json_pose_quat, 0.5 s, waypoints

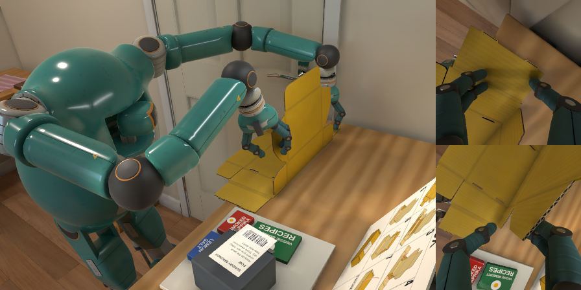R 480 79 1015, 16 36 -92, 90 33 29, 37, tips 0 -28 145, 12 26 147, -12 26 147. L 532 449 899, -1 1 -100, 96 27 -1, 67, tips 0 42 146, 12 -42 147, -12 -41 147. Base. Camera 736 -666 1503, -41 76 -51, 90 43 -9
{"right": {"position": [0.480, 0.079, 1.015], "rotation": [0.032, -0.542, -0.816, -0.199], "gripper": 0.037, "thumb": [0.000, -0.028, 0.145], "index": [0.012, 0.026, 0.147], "middle": [-0.012, 0.026, 0.147]}, "left": {"position": [0.532, 0.449, 0.899], "rotation": [0.007, -0.603, -0.798, 0.000], "gripper": 0.067, "thumb": [0.000, 0.042, 0.146], "index": [0.012, -0.042, 0.147], "middle": [-0.012, -0.041, 0.147]}, "base": [0.000, 0.000, 0.000]}

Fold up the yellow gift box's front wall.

{"right": {"position": [0.516, 0.027, 1.015], "rotation": [0.029, -0.597, -0.772, -0.217], "thumb": [0.000, -0.027, 0.145], "index": [0.012, 0.026, 0.146]}, "left": {"position": [0.531, 0.449, 0.882], "rotation": [0.012, -0.602, -0.799, -0.002], "gripper": 0.066, "thumb": [0.000, 0.043, 0.145], "index": [0.012, -0.042, 0.148], "middle": [-0.012, -0.037, 0.148]}}
